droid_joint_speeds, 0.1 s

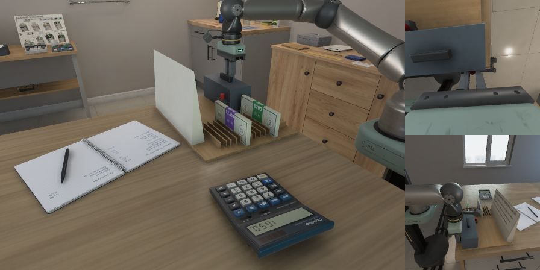R joints -89 -66 -90 86 -66 92 -6, 425 -414 68, 0 0 -100, 2 -100 0, 12. Torso joints 463. Base. Camera 913 376 350, -37 -79 -49, -90 44 -1

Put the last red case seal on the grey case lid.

[0.00, -0.02, -0.02, 0.02, -0.02, -0.03, 0.01, 1.00, 0.000, 0.000, 0.000, 0.00]
